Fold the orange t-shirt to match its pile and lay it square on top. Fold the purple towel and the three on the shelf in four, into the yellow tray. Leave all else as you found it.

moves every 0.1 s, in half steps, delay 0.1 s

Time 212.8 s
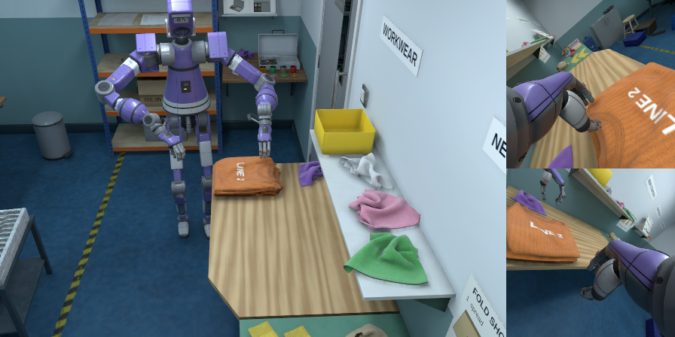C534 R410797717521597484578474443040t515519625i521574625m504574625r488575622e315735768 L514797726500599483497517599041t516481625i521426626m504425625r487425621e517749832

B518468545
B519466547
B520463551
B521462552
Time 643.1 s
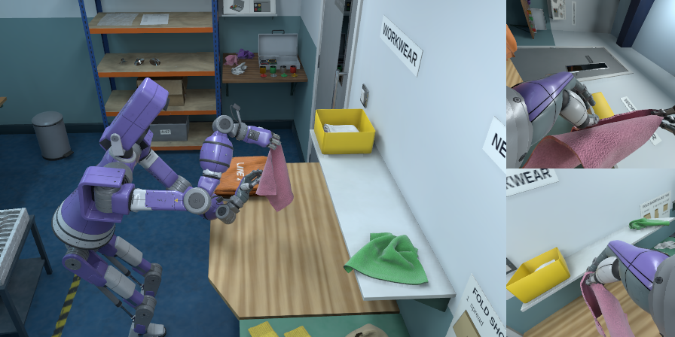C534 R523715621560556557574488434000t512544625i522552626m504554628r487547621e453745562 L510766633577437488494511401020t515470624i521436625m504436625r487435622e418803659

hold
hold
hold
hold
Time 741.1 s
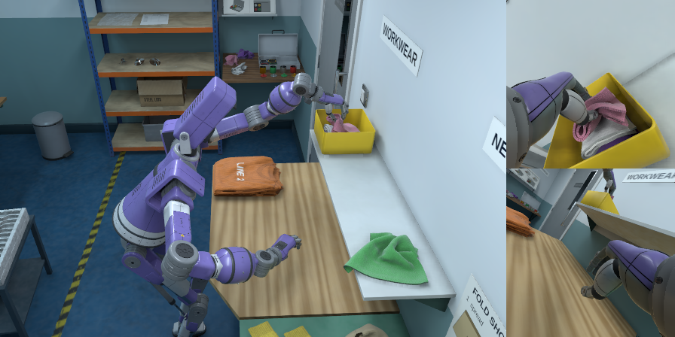C534 R536797555534582546549443566033t515523624i521571625m504571625r487572622e447744489 L589713658531595502405531495003t516462624i521444626m508444626r487422621e504726685

L497512516499500510500
L495510516499500510500
L495508514500500508500
L497506512500500506500
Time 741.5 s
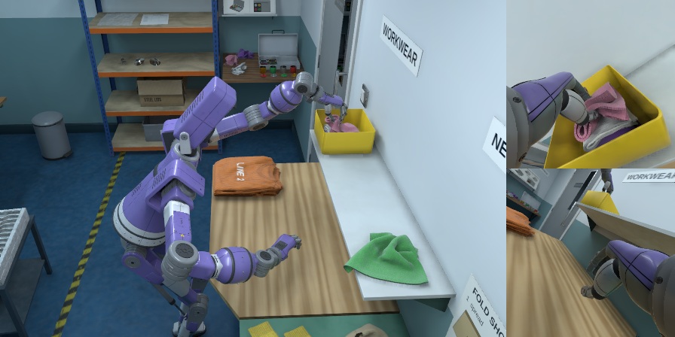C534 R536797555534582546549443566033t515523624i521571625m504571625r487572622e447744489 L588716661523597501403523495003t516462624i521444626m508444626r487422621e504725686

hold
hold
L500500500
hold
Lt501484494i500508496m497502498r500515501
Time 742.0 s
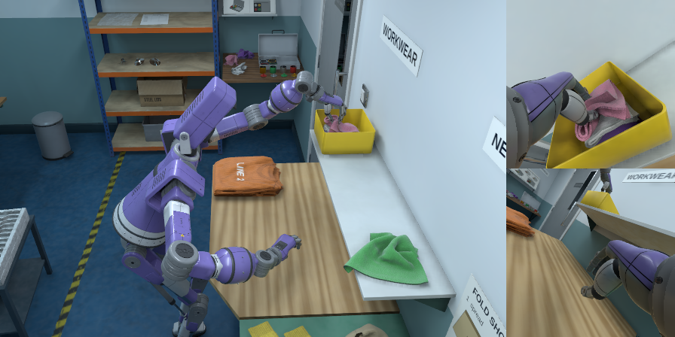C534 R536797555534582546549443566033t515523624i521571625m504571625r487572622e447744489 L588717663521598501402521495003t516463624i521444626m508444626r487422621e504725686

L502500500500500502500t499510500i500490499m496490499r500511500
L502500500500500504500t498516501i500484499m496485499r500505500
L502498500500500504500t499518501i500484499m496485498
L502498500500500504500t499511500i500492500m498493499r500498500
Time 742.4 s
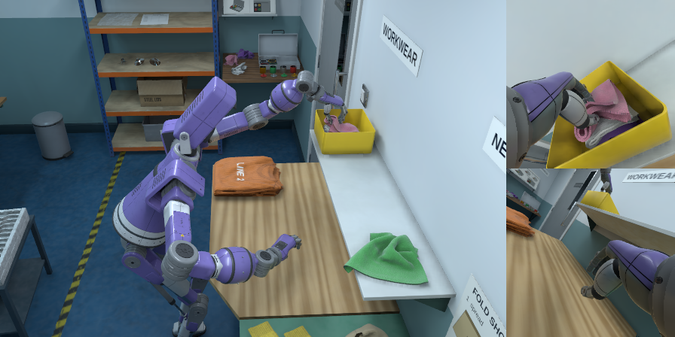C534 R536797555534582546549443566033t515523624i521571625m504571625r487572622e447744489 L588717663520598501402520495020t515470624i521435625m504435625r487432622e504724685

L502500500500500506500t500501500i500500501m500500501
L502500500500500506500t500496500i500504501m502503501
L502498500500500504500
L502498500500500504500t501490498i500504499m501502499r500504500
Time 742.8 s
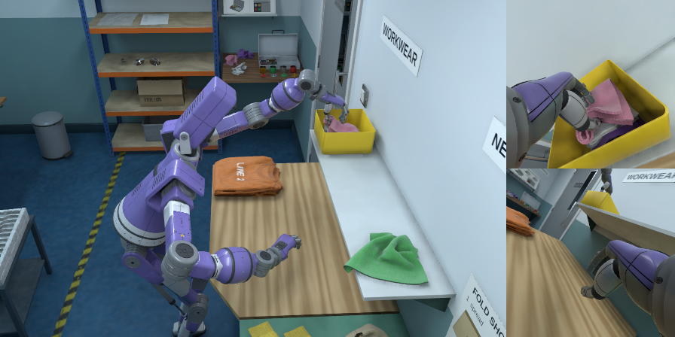C534 R536797555534582546549443566033t515523624i521571625m504571625r487572622e447744489 L588717663516599501401516495033t515478625i521430626m504430625r487430622e504722683

L502500500500500504500t502482496i500508498m500505499r500505500
L502500500500500506500
L502498500t500493499i500503500
L502498500500500504500t499501501r500503500
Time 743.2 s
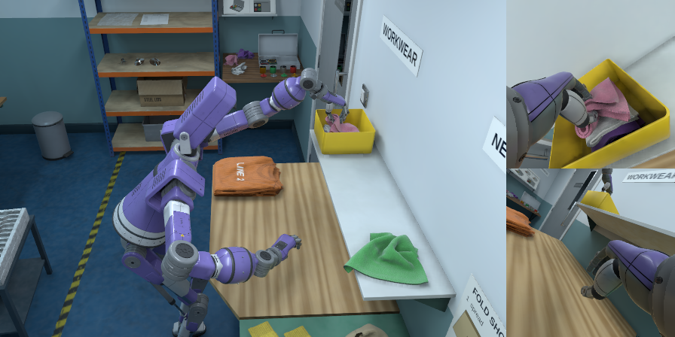C534 R536797555534582546549443566033t515523624i521571625m504571625r487572622e447744489 L589717663512599501401512495012t516462622i521436624m504434624r487435622e504719681

L502500500t499503501
Lt499503501r500503500
Lt499503501i500499500
Lt500503501
Lm500500501
hold
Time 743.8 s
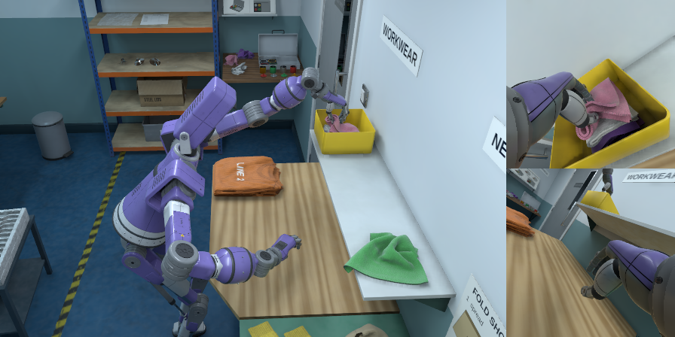C534 R536797555534582546549443566033t515523624i521571625m504571625r487572622e447744489 L589716663511599500401511495018t515468624i521435625m504435624r487439622e504717679

L498496500500500502500t500501500
L494492500500500504500r500501500
L492486500500500504500
L490484499500500504500
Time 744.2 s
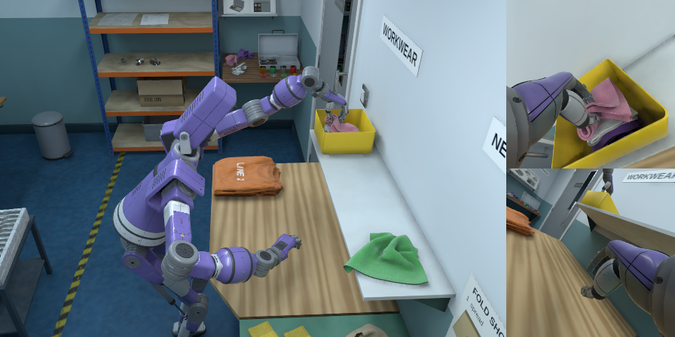C534 R536797555534582546549443566033t515523624i521571625m504571625r487572622e447744489 L588715663509600500401509495019t515469624i521435625m504434625r487439622e504716678

L490480499500500506500i500499501
L490480499
L488476499t500505501i500498501m500498500r500492500
L486476499t500507501i500497500m500496500r500491500
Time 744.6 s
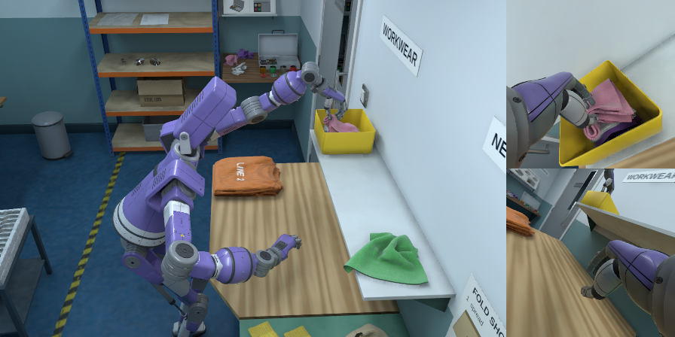C534 R536797555534582546549443566033t515523624i521571625m504571625r487572622e447744489 L586711663506600500400506495020t515469624i521434626m504434625r487439622e502711676

L486474499r500492500
L488472499500500498500
L488470499500500494500
L488472499500500492500
